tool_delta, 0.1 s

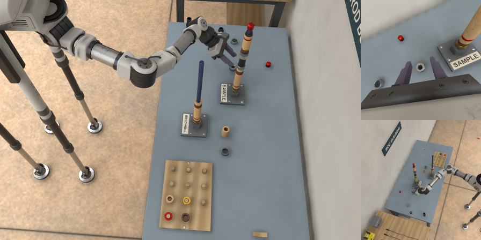R 231 1184 987, 70 68 -21, -30 1 -96, 47. Base. Camera 1267, 0 87 49, 100 0 0

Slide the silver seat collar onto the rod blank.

R486480524505500495500 B500500500
